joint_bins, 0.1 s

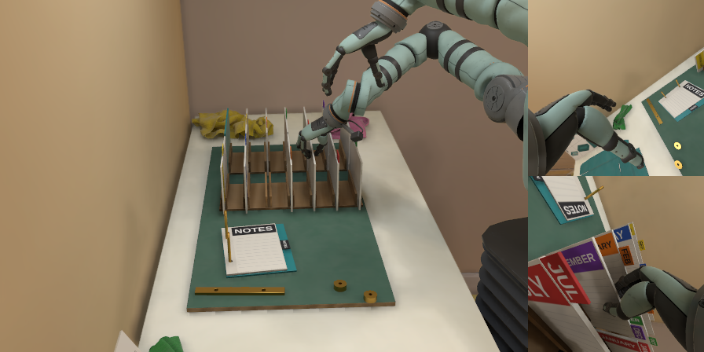R joints 20 104 -25 119 70 -76 73, 436 -506 134, -9 -41 -91, 98 -21 0, 7, tips 13 29 104, 20 48 106, 6 49 105. L joints 146 27 -92 69 -105 99 -139, 484 -98 444, 0 0 -100, -100 0 0, 81, tips 13 10 103, 18 -89 104, 3 -90 105. Torso joints 232. Base. Camera 875 928 800, -19 -88 -44, -97 23 -3

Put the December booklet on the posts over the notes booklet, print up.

128 127 128 128 127 128 128 0 128 129 128 128 127 128 128 127 128 128 128 128 128 128 128 128 255 128 128 128 128 128 128 128 128 128 128 128 128 128
